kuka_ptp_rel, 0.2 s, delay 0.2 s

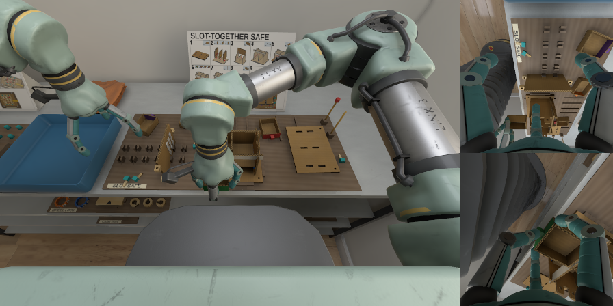R joints 99 6 -97 123 -106 91 -92, 283 38 139, -14 1 -99, 99 -2 -14, 44, tips 0 -1 143, 39 20 147, -40 20 146. L joints 98 62 -87 115 -123 121 42, 426 324 198, 0 0 -100, 87 50 0, 134, tips 0 75 147, 65 -37 146, -65 -37 146. Torso joints 379. Base. Head 0 54. Camera 98 3 563, 58 0 -82, 0 -100 0

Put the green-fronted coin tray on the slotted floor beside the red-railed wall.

R: PTP_REL {A1 -2.10, A2 -0.23, A3 -2.43, A4 -1.20, A5 -2.33, A6 -1.52, A7 0.08}
R: GRIP(28.7)
L: GRIP(134.1)
